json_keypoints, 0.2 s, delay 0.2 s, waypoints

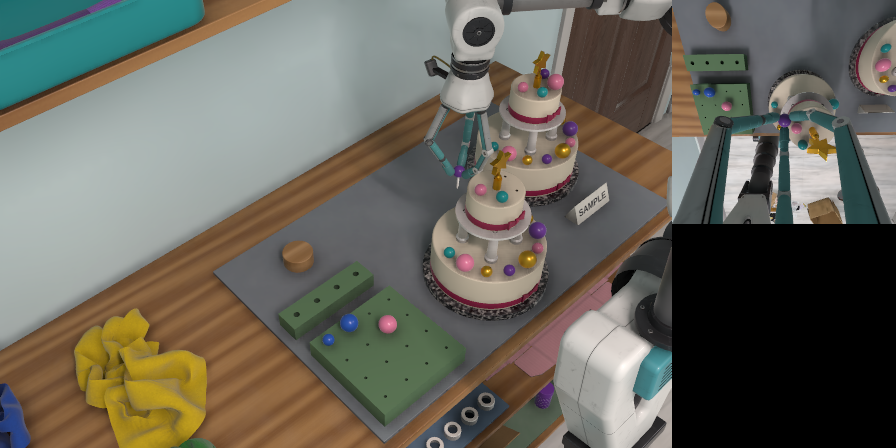R 457 -134 294, 0 1 -100, -51 -86 0, 16, tips 0 -14 199, 14 7 200, -12 7 200. Camera -177 645 1158, 56 -44 -71, -65 -76 -4
{"arm": {"points": [456.7, -134.7, 413.6, 466.0, -118.5, 293.7, 447.4, -149.6, 293.5], "thumb": [0.0, -14.1, 199.5], "index": [14.0, 7.4, 199.6], "middle": [-11.6, 7.4, 199.8]}}

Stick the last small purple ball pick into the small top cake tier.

{"arm": {"points": [454.6, -222.8, 439.7, 459.9, -214.3, 319.6, 448.1, -232.4, 319.7], "thumb": [0.0, -10.0, 198.2], "index": [7.5, 5.1, 198.1], "middle": [-6.6, 3.8, 197.6]}}
